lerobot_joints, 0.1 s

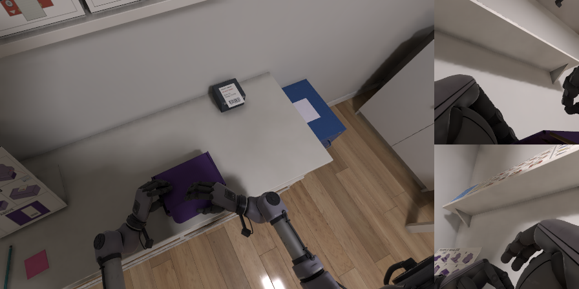R joints -21 -1 104 106 -55 -79, 350 -7 950, 32 86 -39, 57 15 80, 63, tips 15 8 123, 24 86 125, 5 86 125, -14 86 122, -36 83 111. L joints -2 7 79 120 -61 -86, 446 53 927, 30 -89 -34, -54 13 -83, 4, tips 13 -24 124, 20 -40 122, 5 -46 125, -11 -49 121, -29 -51 109. Torso joints 651. Base. Camera 215 -26 1662, 38 -18 -91, -42 -91 0
{"right_j1.pos": -21.3, "right_j2.pos": -1.3, "right_j3.pos": 104.4, "right_j4.pos": 105.9, "right_j5.pos": -55.3, "right_j6.pos": -78.6, "right_grip.pos": 65, "right_thumb_x.pos": 14.6, "right_thumb_y.pos": 8.0, "right_thumb_z.pos": 122.8, "right_index_x.pos": 24.0, "right_index_y.pos": 85.8, "right_index_z.pos": 125.4, "right_middle_x.pos": 5.0, "right_middle_y.pos": 85.6, "right_middle_z.pos": 125.0, "right_ring_x.pos": -14.3, "right_ring_y.pos": 86.1, "right_ring_z.pos": 122.1, "right_little_x.pos": -35.5, "right_little_y.pos": 82.8, "right_little_z.pos": 110.8, "left_j1.pos": -1.7, "left_j2.pos": 6.6, "left_j3.pos": 79.2, "left_j4.pos": 119.9, "left_j5.pos": -61.3, "left_j6.pos": -85.6, "left_grip.pos": 4, "left_thumb_x.pos": 13.5, "left_thumb_y.pos": -24.4, "left_thumb_z.pos": 124.4, "left_index_x.pos": 19.8, "left_index_y.pos": -40.3, "left_index_z.pos": 121.7, "left_middle_x.pos": 5.0, "left_middle_y.pos": -46.0, "left_middle_z.pos": 124.8, "left_ring_x.pos": -11.0, "left_ring_y.pos": -49.3, "left_ring_z.pos": 121.3, "left_little_x.pos": -29.0, "left_little_y.pos": -51.4, "left_little_z.pos": 109.1, "t1.pos": 651.0, "forward.pos": 0.0, "left.pos": 0.0, "turn_left.pos": 0.0}

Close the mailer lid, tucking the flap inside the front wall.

{"right_j1.pos": -18.5, "right_j2.pos": -0.6, "right_j3.pos": 98.2, "right_j4.pos": 109.4, "right_j5.pos": -57.0, "right_j6.pos": -83.7, "right_grip.pos": 76, "right_thumb_x.pos": 15.3, "right_thumb_y.pos": -1.3, "right_thumb_z.pos": 121.7, "right_index_x.pos": 24.0, "right_index_y.pos": 86.5, "right_index_z.pos": 125.4, "right_middle_x.pos": 5.0, "right_middle_y.pos": 85.8, "right_middle_z.pos": 125.0, "right_ring_x.pos": -13.8, "right_ring_y.pos": 86.3, "right_ring_z.pos": 122.1, "right_little_x.pos": -35.5, "right_little_y.pos": 81.8, "right_little_z.pos": 110.8, "left_j1.pos": -2.0, "left_j2.pos": 6.6, "left_j3.pos": 80.1, "left_j4.pos": 119.1, "left_j5.pos": -60.5, "left_j6.pos": -83.9, "left_grip.pos": 0, "left_thumb_x.pos": 26.5, "left_thumb_y.pos": -63.3, "left_thumb_z.pos": 108.5, "left_index_x.pos": 19.8, "left_index_y.pos": -40.3, "left_index_z.pos": 122.7, "left_middle_x.pos": 5.0, "left_middle_y.pos": -39.0, "left_middle_z.pos": 120.8, "left_ring_x.pos": -10.9, "left_ring_y.pos": -42.9, "left_ring_z.pos": 118.4, "left_little_x.pos": -30.0, "left_little_y.pos": -49.4, "left_little_z.pos": 108.1, "t1.pos": 651.0, "forward.pos": 0.0, "left.pos": 0.2, "turn_left.pos": 0.0}
